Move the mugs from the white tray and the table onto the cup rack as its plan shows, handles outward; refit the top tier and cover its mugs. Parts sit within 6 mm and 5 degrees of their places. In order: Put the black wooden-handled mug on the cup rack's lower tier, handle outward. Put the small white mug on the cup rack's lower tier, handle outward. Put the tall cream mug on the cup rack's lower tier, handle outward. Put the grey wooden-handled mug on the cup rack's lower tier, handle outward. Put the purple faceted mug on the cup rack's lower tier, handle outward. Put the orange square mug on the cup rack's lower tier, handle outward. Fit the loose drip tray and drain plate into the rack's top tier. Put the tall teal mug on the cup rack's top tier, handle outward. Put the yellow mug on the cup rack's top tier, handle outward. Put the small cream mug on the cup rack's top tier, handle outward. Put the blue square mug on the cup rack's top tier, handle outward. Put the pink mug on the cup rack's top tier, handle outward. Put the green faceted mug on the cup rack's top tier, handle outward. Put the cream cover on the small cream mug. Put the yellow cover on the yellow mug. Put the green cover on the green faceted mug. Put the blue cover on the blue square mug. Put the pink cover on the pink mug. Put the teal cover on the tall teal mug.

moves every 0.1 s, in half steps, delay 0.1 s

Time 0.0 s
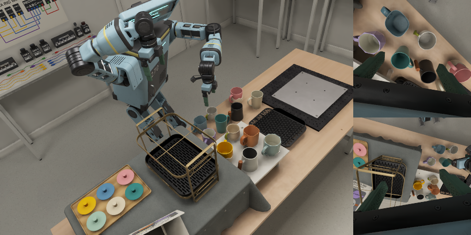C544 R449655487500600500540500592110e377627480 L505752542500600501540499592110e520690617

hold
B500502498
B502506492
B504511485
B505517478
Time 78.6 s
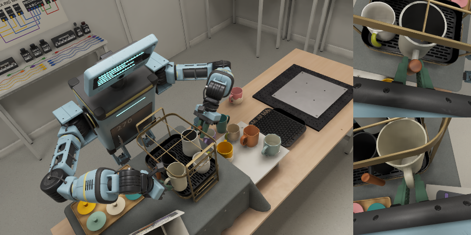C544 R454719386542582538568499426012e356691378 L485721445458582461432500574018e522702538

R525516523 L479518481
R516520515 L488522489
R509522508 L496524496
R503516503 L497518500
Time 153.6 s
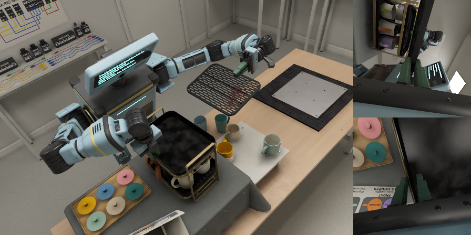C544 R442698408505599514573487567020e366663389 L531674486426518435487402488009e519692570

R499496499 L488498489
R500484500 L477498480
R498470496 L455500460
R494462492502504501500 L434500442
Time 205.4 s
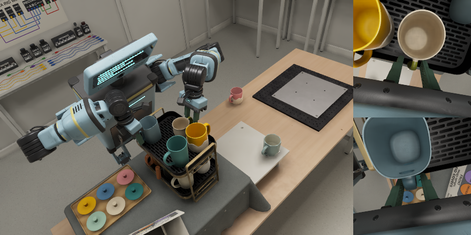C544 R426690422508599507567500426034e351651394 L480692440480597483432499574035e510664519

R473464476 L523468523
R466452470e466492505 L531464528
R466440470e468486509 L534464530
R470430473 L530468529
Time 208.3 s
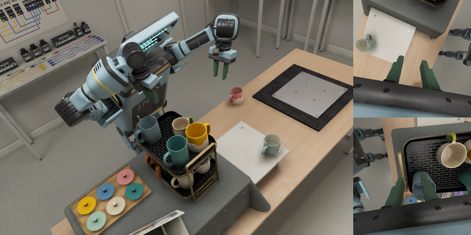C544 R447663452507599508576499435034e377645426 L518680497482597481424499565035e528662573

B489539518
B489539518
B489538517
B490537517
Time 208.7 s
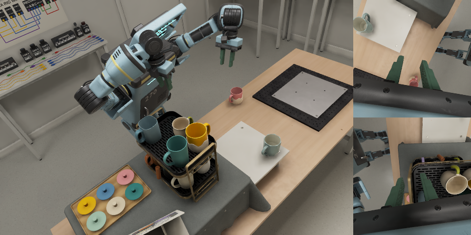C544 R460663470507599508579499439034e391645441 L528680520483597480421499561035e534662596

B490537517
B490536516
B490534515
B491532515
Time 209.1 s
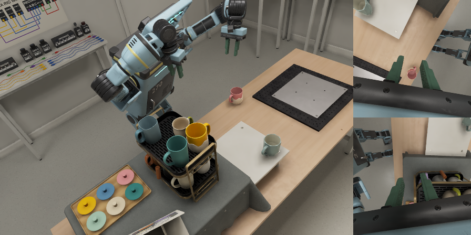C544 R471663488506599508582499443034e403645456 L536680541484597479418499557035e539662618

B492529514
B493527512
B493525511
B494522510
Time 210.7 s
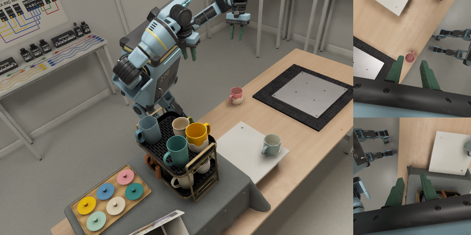C544 R485663515506599509586499449034e421645480 L546680572486597478414499551035e543662652

hold
R504512507502500499500
R512526516503502498500
R524546528505504497500
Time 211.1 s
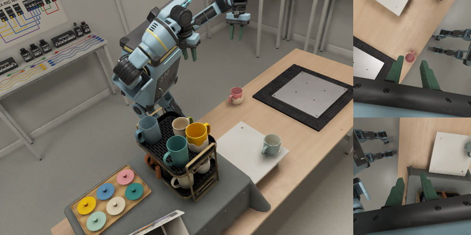C544 R486665516506599510586499449034e422645479 L546680572486597478414499551035e543662652

R532566541507506496500
R541586552509508495500e524520493
R545596559509510492500e529522494
R549602564511510491500e534526494
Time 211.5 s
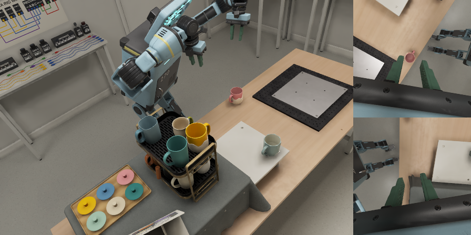C544 R493680525510598514583500444034e426649478 L546680572486597478414499551035e543662652

R550602563513510490500e541528498
R549602561513510490500e546528502
R550602563511510491500e551528506
R550600563511508491500e554528512
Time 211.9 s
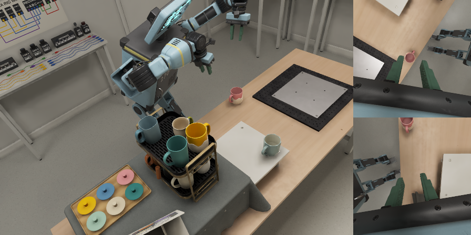C544 R504703539517596521578500438034e435654478 L546680572486597478414499551035e543662652

R550604563511508491500
R550602563512510488500
R550602563512510488500
R549602561510510489500
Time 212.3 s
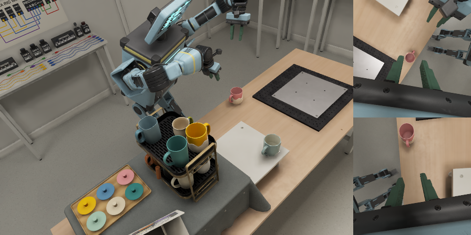C544 R515725553525593528574500433034e448661481 L546680572486597478414499551035e543662652

R552602562510510489500e564534540
R552602562510510489500
R551600560509510488500
R552602562509510488500
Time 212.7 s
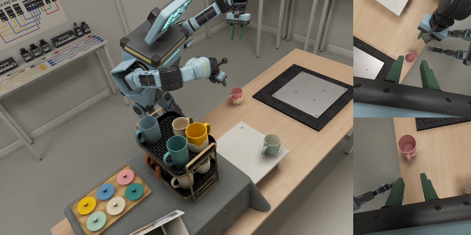C544 R525747566533589532569500427034e462670490 L546680572486597478414499551035e543662651

R551600560509510488500
R545586554507508489500
R537572545506506491500
R529552532505506492500
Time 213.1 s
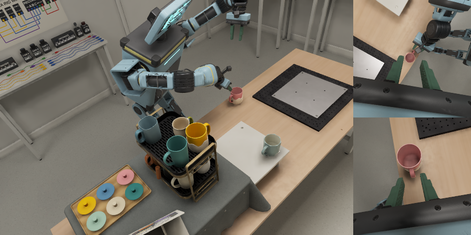C544 R535767579541584535564500423034e475684501 L546680572486597478414499551035e543662651

R520534518503504493500e511532519
R511514507
hold
hold
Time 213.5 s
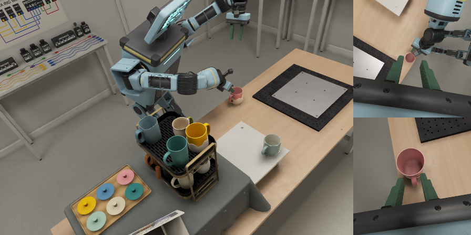C544 R539773582545582536563500422034e478692506 L546680572486597478414499551035e543661652

hold
hold
hold
R499512498
R499528498500502500500
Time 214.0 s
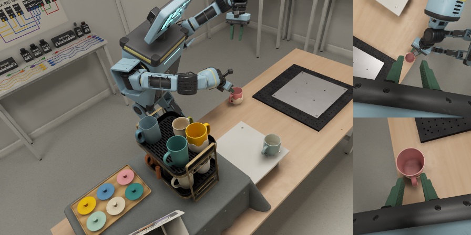C544 R539773582545582536562500422034e478692505 L546680572486597478414499551035e543661652

R497550499
R497566499
R498570501500502500500e502554508
R499562503e502546511
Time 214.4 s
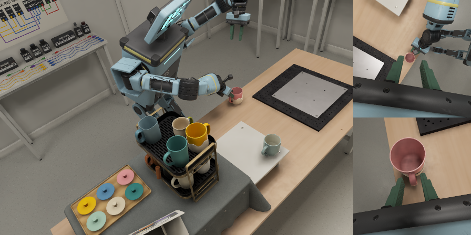C544 R538785582545582535562500421034e478701506 L546680572486597478414499551035e543661652

R502550503e500538512
R505536504e500528512
R505524504e501518509
R502516503e500512504
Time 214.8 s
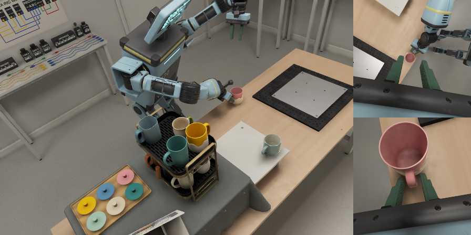C544 R539795583545582535561500421034e478709509 L546680572486597478414499551035e543661652

R502506499e500504500
hold
hold
R500500500500500500466
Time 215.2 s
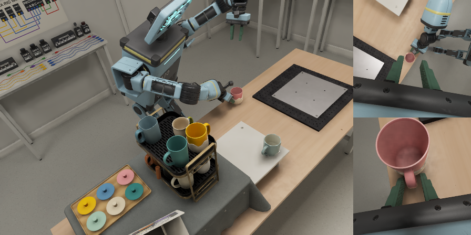C544 R539796583545582535561500421034e479711509 L546680572486597478414499551035e543662652

hold
hold
hold
hold
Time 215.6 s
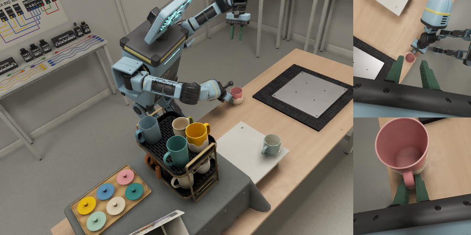C544 R539796583545582535561500421014e479711509 L546680572486597478414499551035e543662652

hold
R500494500 L505506501500492500500
R500484500 L514512503498484501500
R500462496 L526522505497470502500
R496442490502502499500e496456479 L536532506496456500500
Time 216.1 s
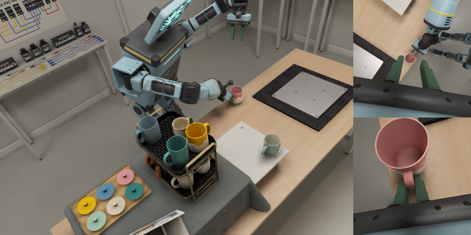C544 R539794583545582535561500421014e479710509 L548682572488596476410499543035e544662653

R489420478502504499500e490436469 L545542508496442500500
R482402467500504500500e481422458 L550548509496436500500
R476390456500506500500e470414451 L554548512493434500500
R471390449501508502500e460412447 L557550512493432500500
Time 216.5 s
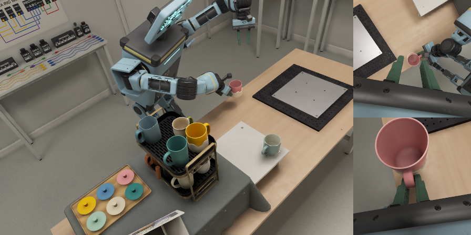C544 R536775577547582534559500419014e476697502 L558691574499595470400499500035e544666660

R471384445500508500500e450412446 L557548512495432499500
R469386442500508500500e442410451 L557550512496432498500
R470386443500508500500 L555544513495434496500
R468388444501508502500 L554550516495432496500
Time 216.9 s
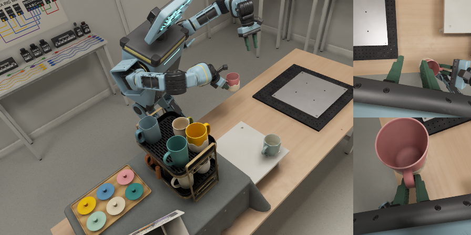C544 R529750565549581531553500416014e466677491 L571702577516594470413500451035e545669665

R470386443501508502500 L555552518495432496500
R470384443500508500500e420438465 L554548516495432496500
R469384442500508500500e417444468 L554548516497432495500e502502487
R470386443501508502500 L553548517499434494500
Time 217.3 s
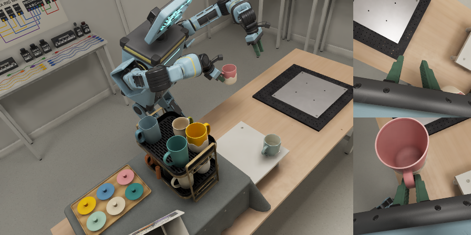C544 R523726553551582528548500412014e449663482 L583713581532593480448499415035e546672666

R470384443501508502500 L554548519499432494500
R469384442500508500500 L554552519499432494500
R470384443500508500500 L552548520499432494500
R470384443500508500500e436476492 L550548521500432493500
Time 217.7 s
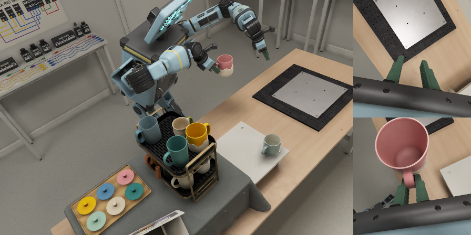C544 R515698539552582525542500409014e429655475 L596725585542591501503500400035e548674657

R470386443500508500500e450488491 L550548521503432493500
R470384443500508500500e465500489 L548550520501432495497
R471384441500510500500e478504490 L548548520501432495500
R473390444501510502500e485498498 L545548520504436495500
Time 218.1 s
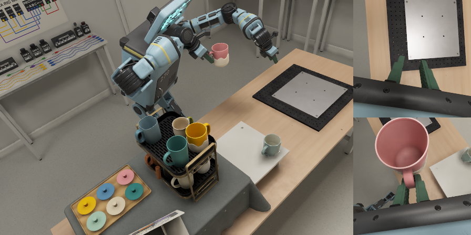C544 R509676529553582522538500407014e421653473 L605734589541589521547500412032e549677648

R474400450501508502500e494496501 L541544517504442495500
R478412457500506500500e496492505 L534538514502450496500
R486440469e497490507 L522524510502464496500
R491462482500502500500e504498502 L513516506502478499500
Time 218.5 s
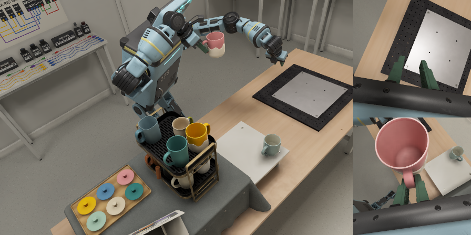C544 R503656518554582519533500405014e419652473 L614743593530587539579500438032e549685633

R495480491 L507506503502490499500
hold
hold
L500500500
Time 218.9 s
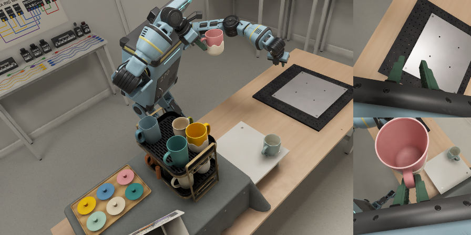C544 R502652517554582519532500405014e419652474 L615745594528586542583500444032e549688628

hold
B500498499
B501495498
B503492497
B504488495
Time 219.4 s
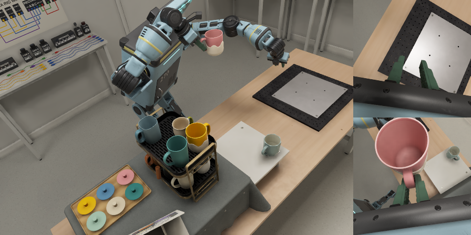C544 R501652515554582518532500405014e418652472 L614745591528586541582500443032e548688625

B504485493
B504482492
B505479491
B506476490
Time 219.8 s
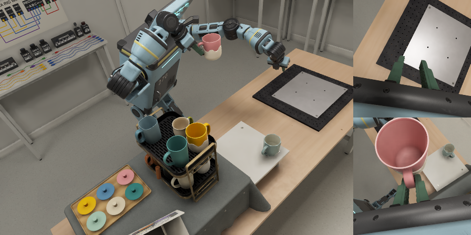C544 R498652507554582517530500405014e414652467 L612745581529586541581500442032e547688618

B507473488
B508471487
B509469486
B509467486
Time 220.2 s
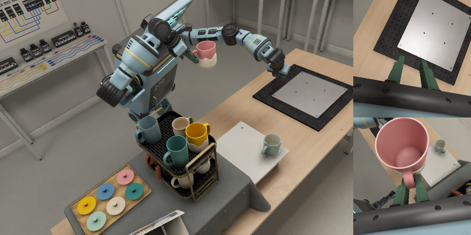C544 R490652492555582515526500403014e406652456 L607745562531586540579500439032e544688602

B509465485
B509464484
B509463484
B510461483
